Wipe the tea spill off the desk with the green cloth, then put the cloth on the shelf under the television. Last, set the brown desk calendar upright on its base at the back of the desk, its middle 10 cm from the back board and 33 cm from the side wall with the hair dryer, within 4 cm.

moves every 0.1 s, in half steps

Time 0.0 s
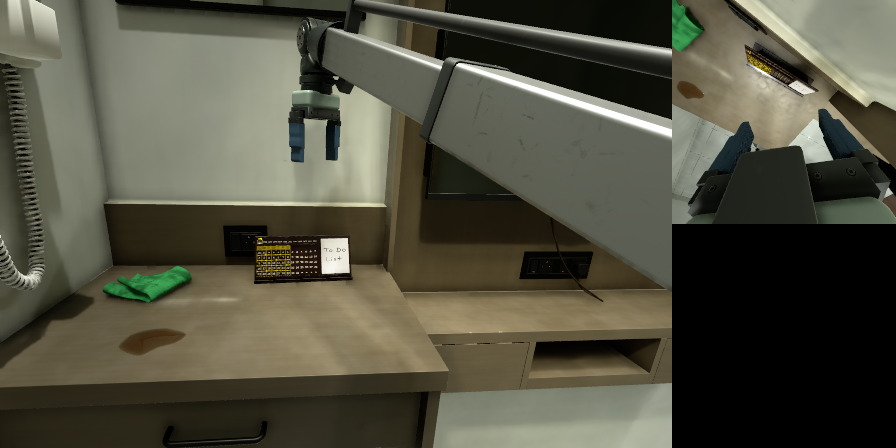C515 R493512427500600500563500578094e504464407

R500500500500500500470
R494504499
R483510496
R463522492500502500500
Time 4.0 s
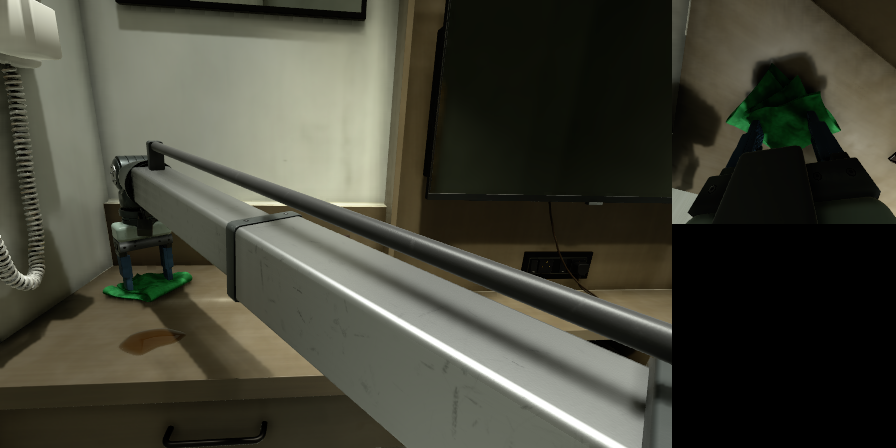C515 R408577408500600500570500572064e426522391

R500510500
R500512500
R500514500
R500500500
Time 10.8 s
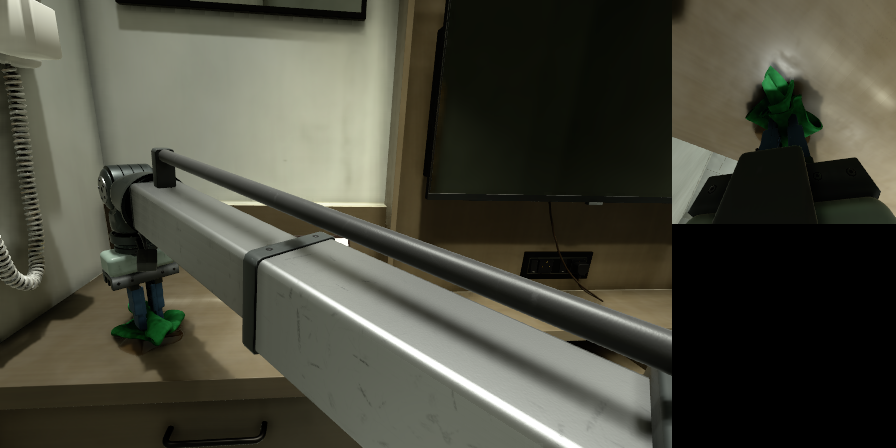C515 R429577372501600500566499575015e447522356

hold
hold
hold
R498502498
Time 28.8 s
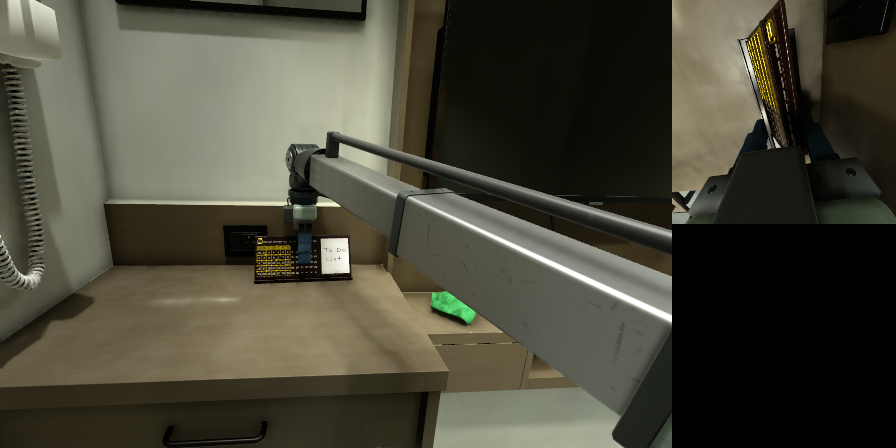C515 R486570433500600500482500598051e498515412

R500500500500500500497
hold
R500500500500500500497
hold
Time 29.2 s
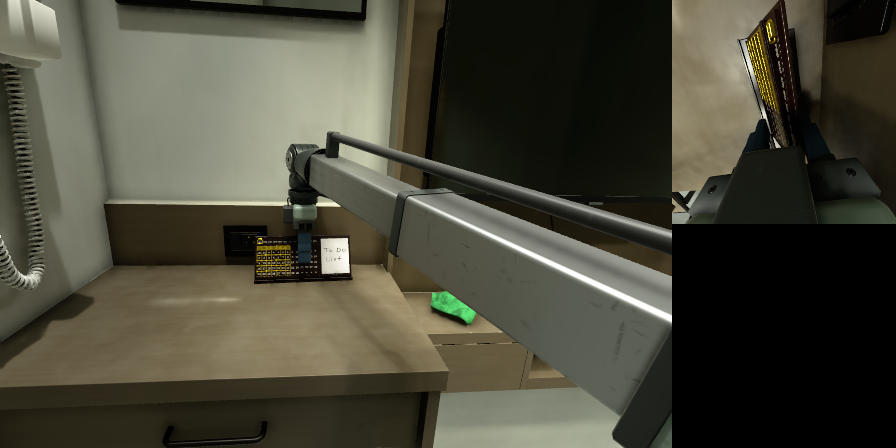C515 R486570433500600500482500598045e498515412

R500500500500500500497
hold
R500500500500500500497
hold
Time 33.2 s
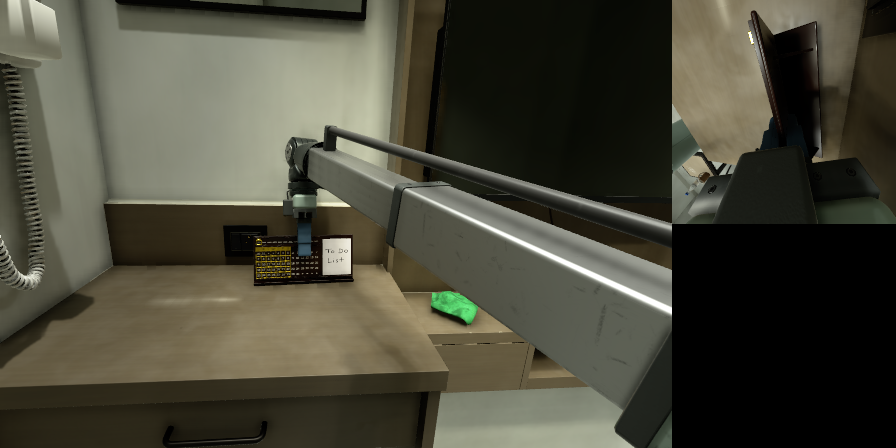C515 R488565425504597476483524595012e497512417

R489480491498502500495
R477482492
R461486492500502500495
R447490489498502500500
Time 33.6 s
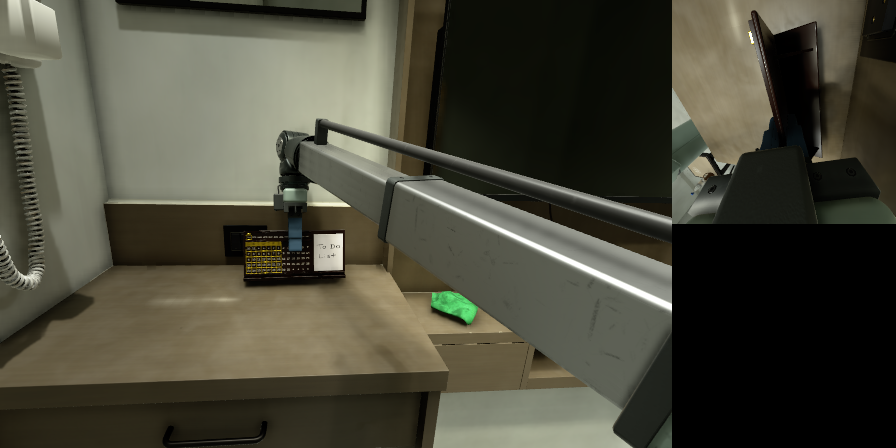C515 R481561423504597475484525595012e493510416

R438496486498504500500
R432500484498504500500
R428500485496504498500
R430500487496504498500
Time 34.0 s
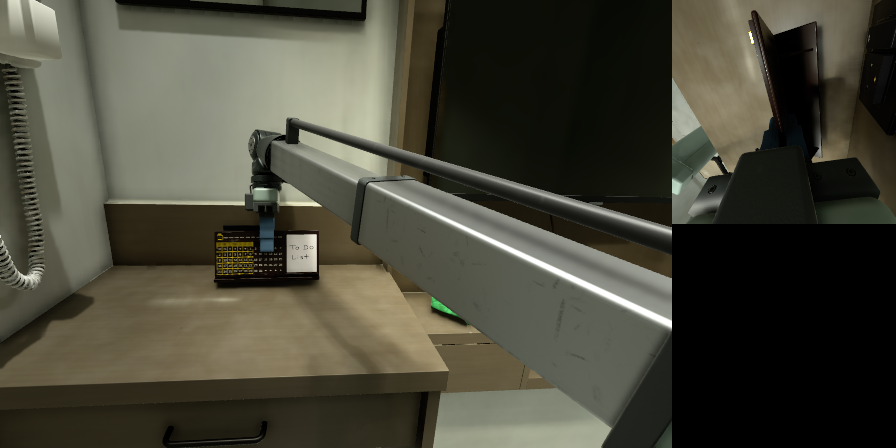C515 R466562420504596473487528595012e479510415

R437500488496504500500
R445502487496504500500
R457504490
R471504493498502500500
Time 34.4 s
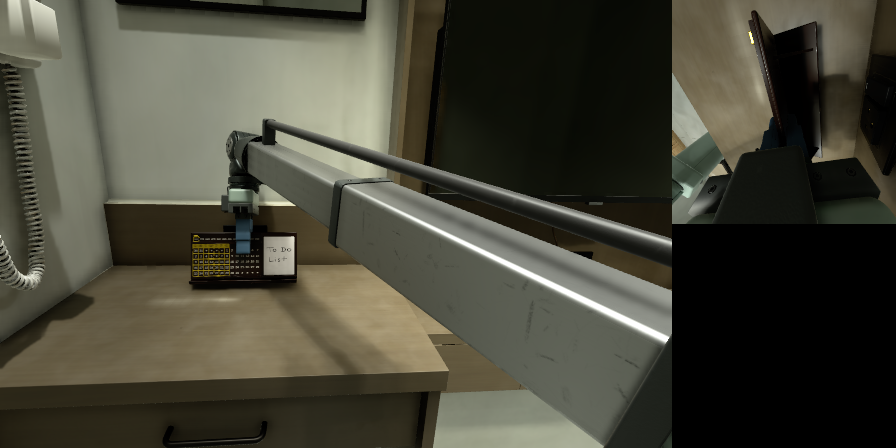C515 R455562418503595470489530595012e468511414

R484502498
hold
hold
hold
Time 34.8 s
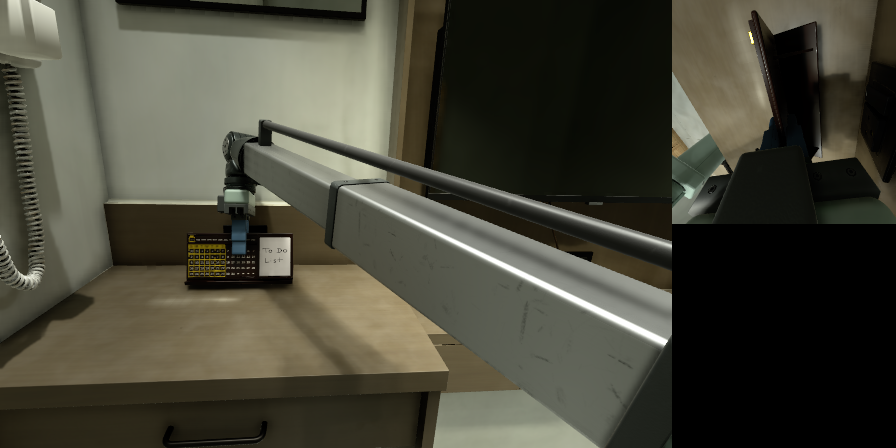C515 R454563417503595470490530595012e466511414

R500502500
R500508500
R500510500
R500510500
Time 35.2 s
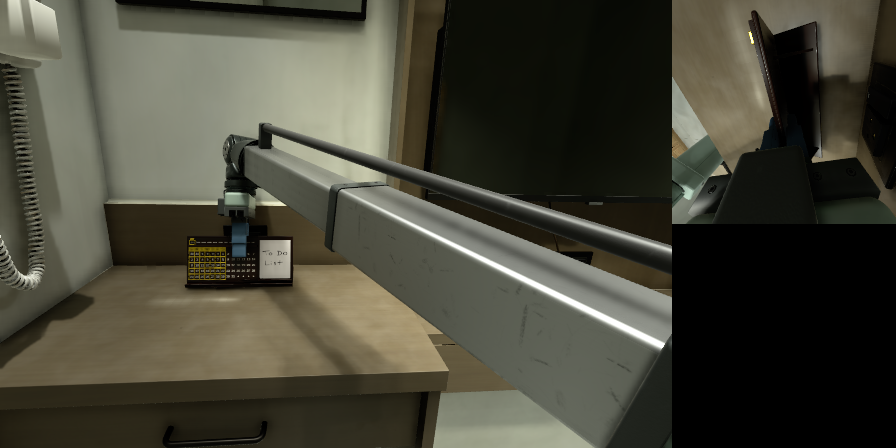C515 R454564417503595470490530595012e466512414

R500510500
R500510500
R500508500
R500498500
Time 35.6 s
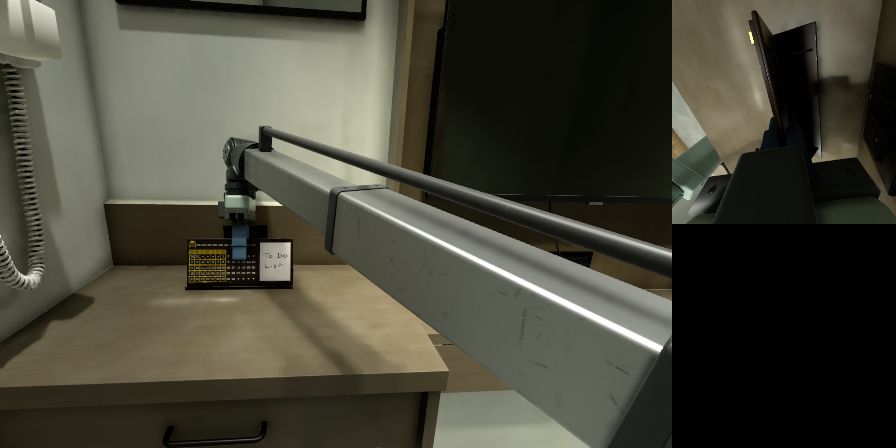C515 R454566417503595470490531595012e466514415

hold
hold
hold
hold
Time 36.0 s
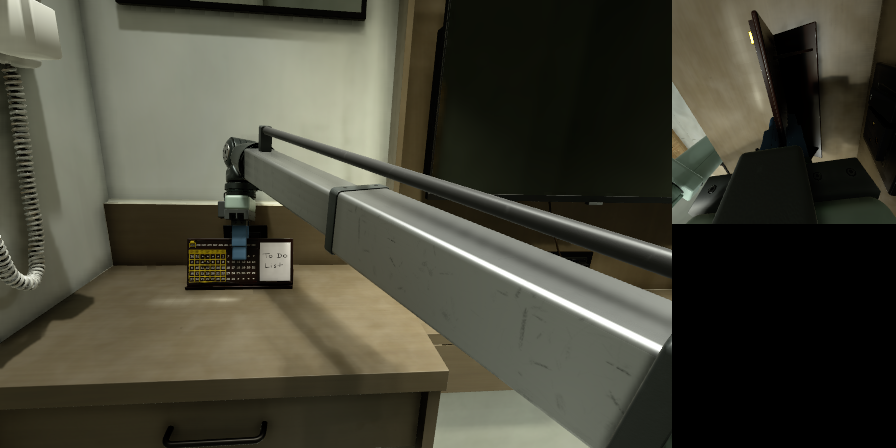C515 R454566417503595470490530595012e466514414

hold
R500500500500500500510
R500500500500500500509
hold
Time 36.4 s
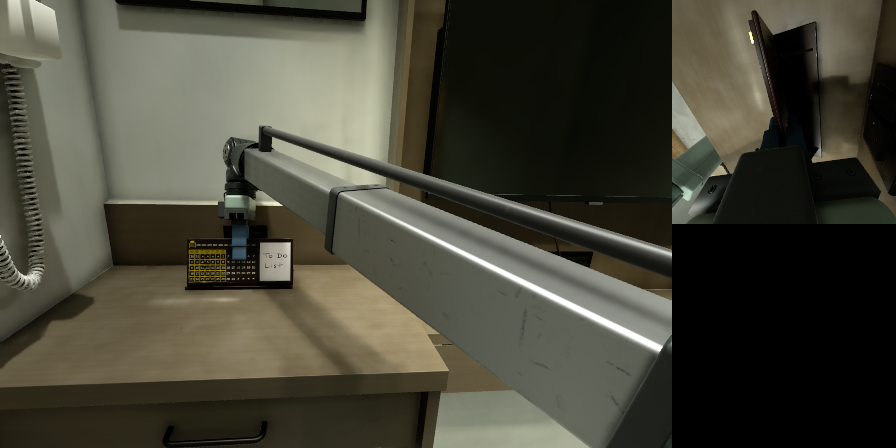C515 R454566417503595470490530595015e466514414

hold
hold
hold
R500500502
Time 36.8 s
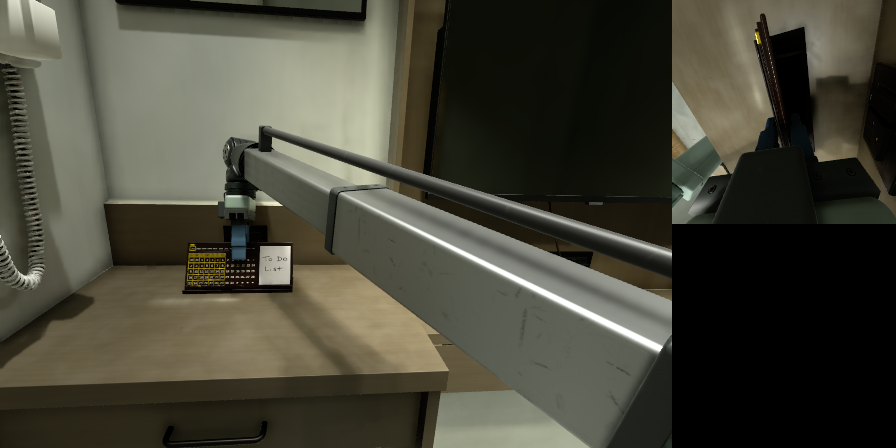C515 R454566417503595470490530595021e466514414

R499502506504500500500
R499506512506500501500
R499508514508500501500
R500508516510500501500
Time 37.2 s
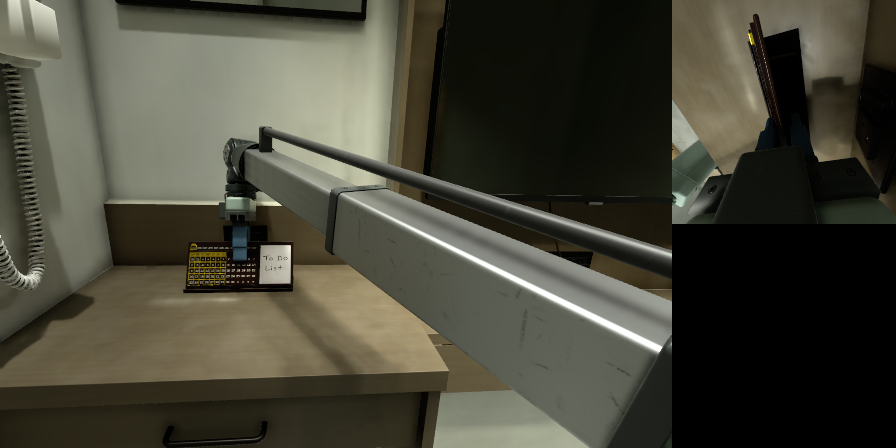C515 R454567420503597475490525596021e466514414

R497506514510500501500
R499506512
R499504506504502500500
R500500502
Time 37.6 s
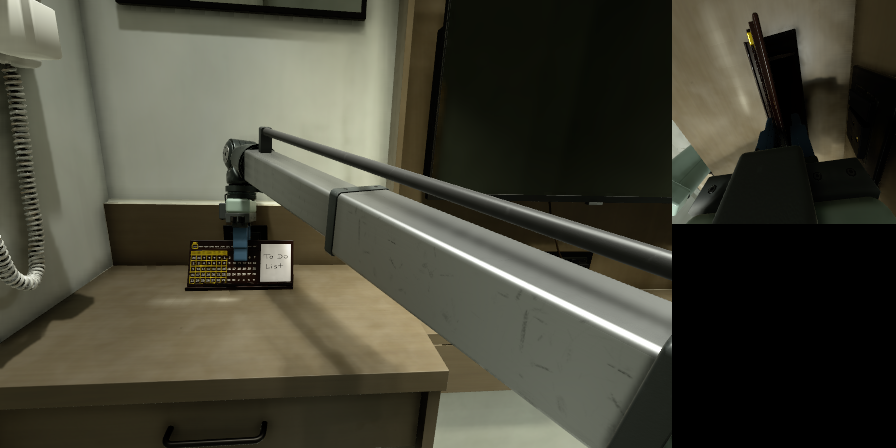C515 R453568422502598479490521597021e466514414

R500500500500500500500
hold
R500496502500500500534
R500484504502500500500
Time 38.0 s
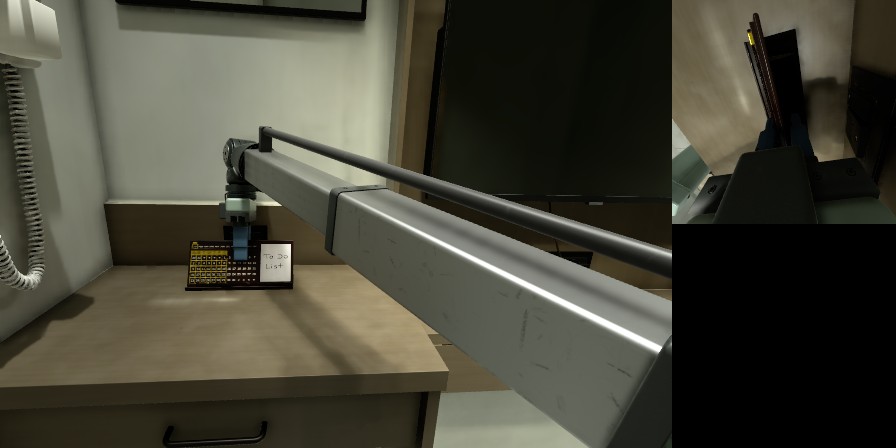C515 R453567422502598479490521597021e466514414

R499466506506500501500
R499444510510500501500
R499430508510498501500
R500426498510498501500
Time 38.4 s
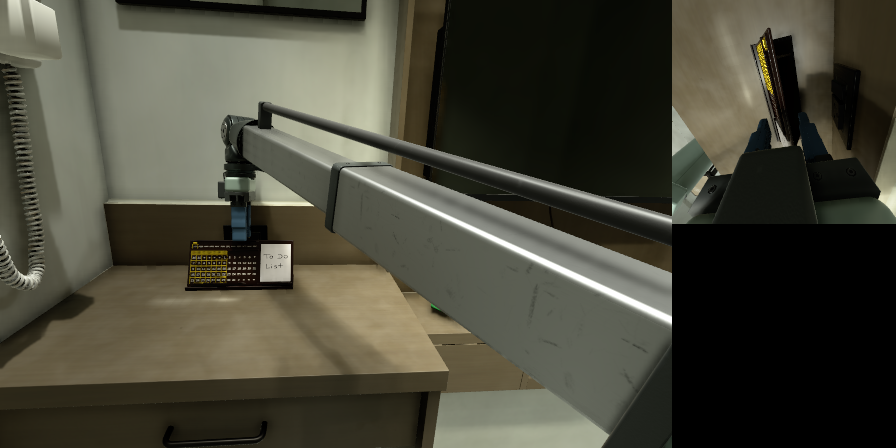C515 R453554424501599486489514598046e467503412

R502426478510500501500
R507426447510500501500
R509434429508500501500
R509438425506500501500
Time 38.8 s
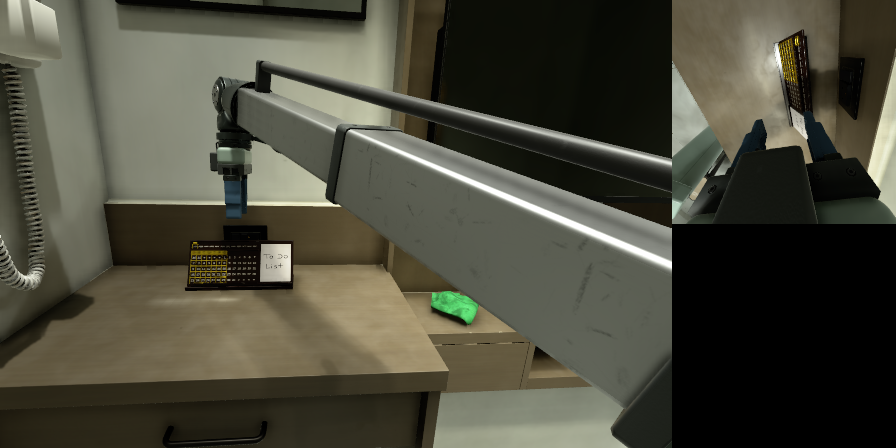C515 R455539412500600493489507599055e469489399

R506448437506500499500
R504464459504500500500
R502482478
R501492490
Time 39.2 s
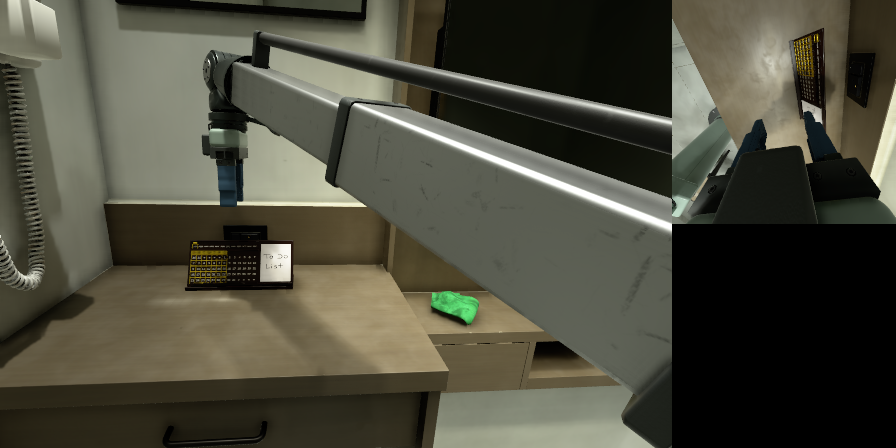C515 R456532404500600495489505599055e470481388

hold
R498500500
hold
hold
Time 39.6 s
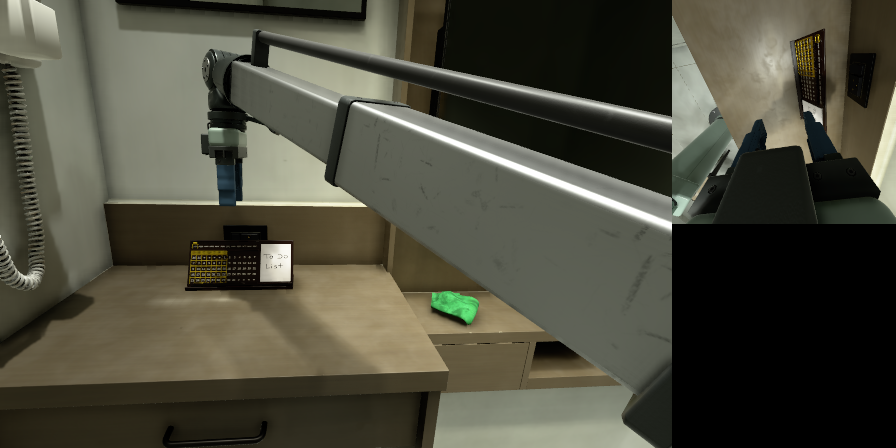C515 R455532404500600495489505599055e470481388

hold
hold
hold
hold
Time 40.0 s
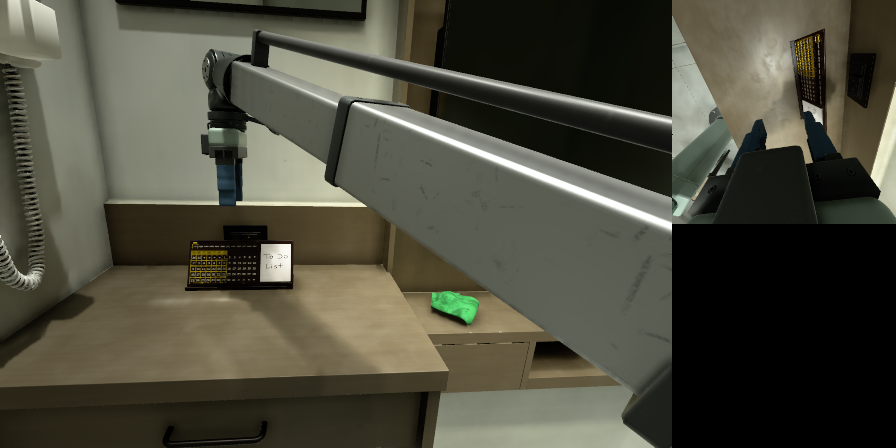C515 R455532404500600495489505599055e470481388

hold
hold
hold
hold
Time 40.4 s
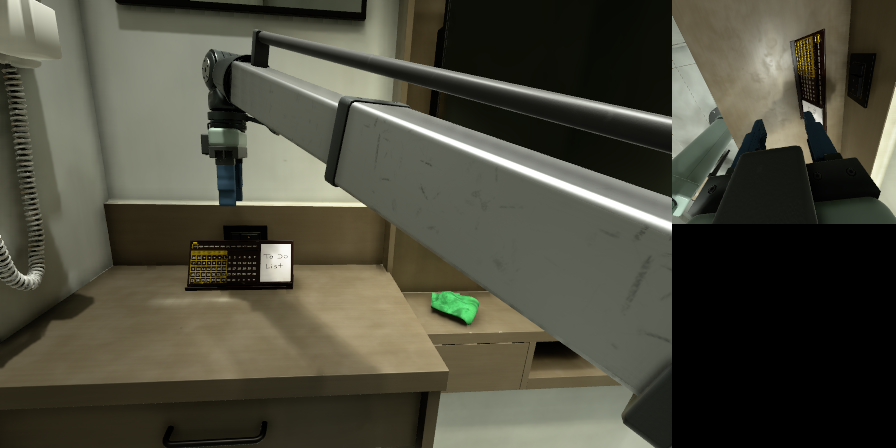C515 R455532404500600495489505599055e470481388

hold
hold
hold
hold
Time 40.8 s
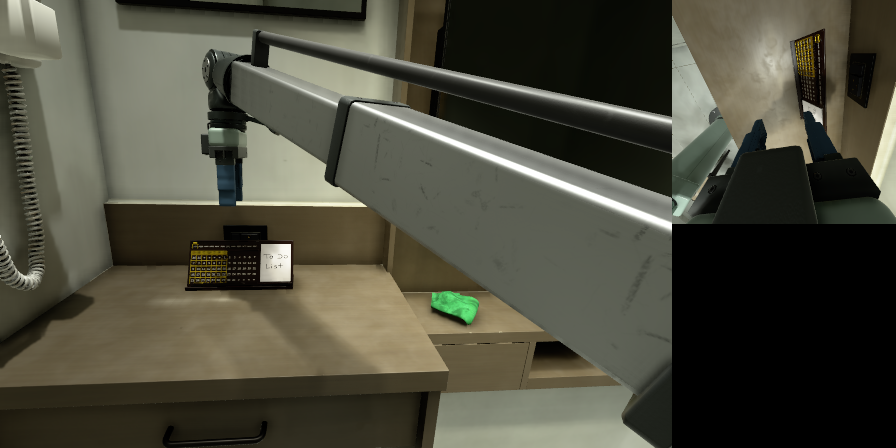C515 R455532404500600495489505599055e470481388

done
